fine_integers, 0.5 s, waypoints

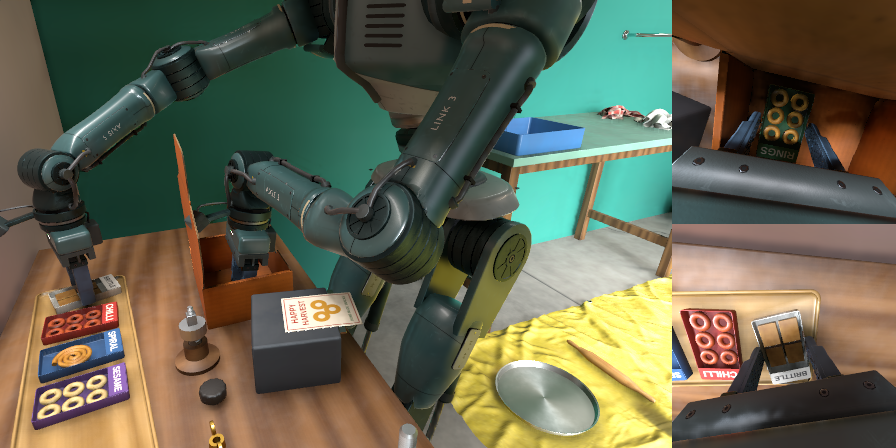R 560 -182 22, 0 -1 -100, 20 -98 1, 57. L 327 -42 22, 17 -1 -98, -12 -99 -1, 63. Base. Camera 494 568 413, -46 -79 -40, -87 50 0
55975,-18169,2154,31173,3132,-60,5710,32694,-4178,2161,31197,-1858,2748,6303,0,0,0

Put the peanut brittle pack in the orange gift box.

54271,-20159,8451,31214,2875,-74,5478,32682,-4294,9237,31197,-1858,2746,6803,-23,-20,0
